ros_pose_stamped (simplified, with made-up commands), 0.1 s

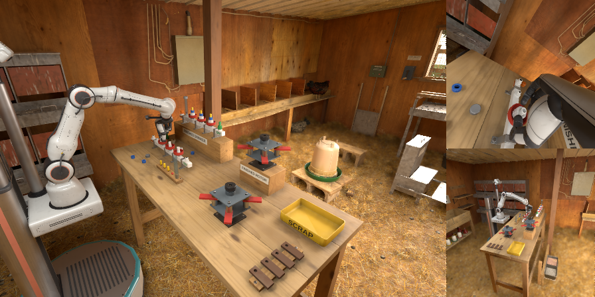R 628 118 950, 1 5 -100, 20 98 5, 17, tips 25 39 154, 24 94 156, 9 62 105, -14 57 94, -31 56 85. Base. Camera 76 -1236 1522, 56 72 -41, 79 -61 0
pose: {position: {x: 0.6280, y: 0.1183, z: 0.9502}, orientation: {x: 0.101, y: 0.995, z: 0.023, w: 0.002}}
gripper: {position: 0.0169}
thumb: {thumb_x: 0.0254, thumb_y: 0.0394, thumb_z: 0.1541}
index: {index_x: 0.0244, index_y: 0.0937, index_z: 0.1564}
middle: {middle_x: 0.0092, middle_y: 0.0616, middle_z: 0.1050}
ring: {ring_x: -0.0139, ring_y: 0.0572, ring_z: 0.0939}
little: {little_x: -0.0305, little_y: 0.0558, little_z: 0.0846}
base: {forward: 0.0000, left: 0.0000, turn_left: 0.000}

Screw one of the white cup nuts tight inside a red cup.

pose: {position: {x: 0.6280, y: 0.1175, z: 0.9499}, orientation: {x: 0.102, y: 0.995, z: 0.023, w: 0.000}}
gripper: {position: 0.0167}
thumb: {thumb_x: 0.0246, thumb_y: 0.0397, thumb_z: 0.1541}
index: {index_x: 0.0243, index_y: 0.0935, index_z: 0.1560}
middle: {middle_x: 0.0092, middle_y: 0.0622, middle_z: 0.1045}
ring: {ring_x: -0.0140, ring_y: 0.0571, ring_z: 0.0937}
little: {little_x: -0.0303, little_y: 0.0558, little_z: 0.0846}
base: {forward: 0.0001, left: 0.0000, turn_left: 0.000}
